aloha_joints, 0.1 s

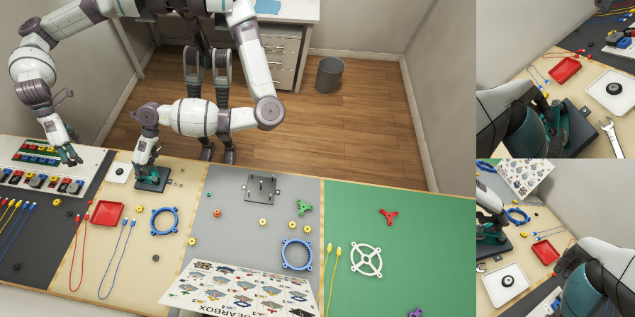R joints 60 70 -41 117 68 -60 12, 651 -333 173, 0 -1 -100, 88 47 -1, 84, tips 21 6 153, 30 110 154, 6 110 155. L joints 80 28 -80 116 27 -85 73, 622 -67 66, -1 0 -100, -98 18 1, 16, tips 24 -32 133, 26 -84 135, 9 -54 93. Torso joints 485. Base. Camera 1069 439 984, -51 -13 -85, -18 98 -4
[1.391, 0.497, -1.401, 2.016, 0.465, -1.480, 1.267, 0.14, 0.024, -0.032, 0.133, 0.026, -0.084, 0.135, 0.009, -0.054, 0.093, 1.052, 1.219, -0.716, 2.034, 1.182, -1.046, 0.215, 0.71, 0.021, 0.006, 0.153, 0.030, 0.110, 0.154, 0.006, 0.110, 0.155, 0.485, 0.000, 0.000, 0.000]

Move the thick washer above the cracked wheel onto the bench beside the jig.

[1.390, 0.497, -1.401, 2.016, 0.466, -1.480, 1.266, 0.08, 0.024, -0.037, 0.133, 0.025, -0.080, 0.136, 0.009, -0.054, 0.092, 1.052, 1.219, -0.716, 2.034, 1.182, -1.046, 0.216, 0.70, 0.021, 0.006, 0.153, 0.030, 0.110, 0.154, 0.006, 0.111, 0.155, 0.485, 0.000, 0.000, 0.000]
